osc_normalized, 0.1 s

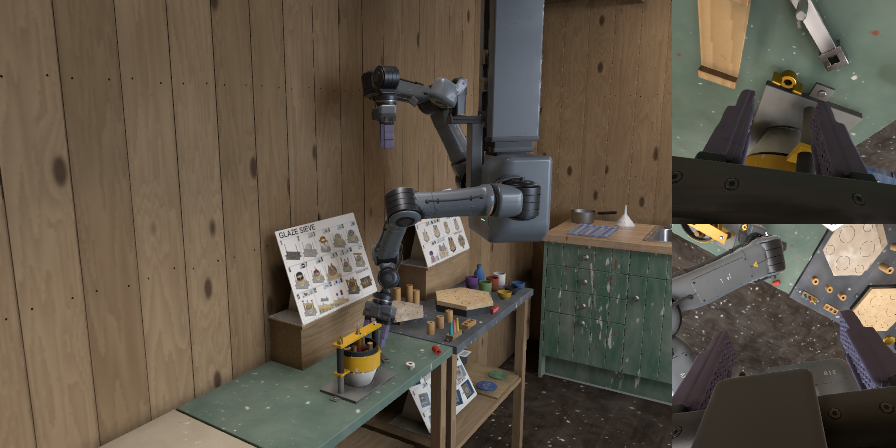R 392 5 693, 0 0 -100, 0 -100 0, 94. L 454 120 74, 27 28 -92, -85 51 -9, 50. Base. Camera 632 1813 774, -4 -98 -18, -100 4 -2

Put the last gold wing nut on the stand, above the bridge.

[0.000, 0.000, 0.000, 0.000, 0.000, 0.000, -1.00, -0.003, 0.001, -0.026, 0.037, 0.023, -0.088, -0.06, 0.000, 0.000, 0.000]
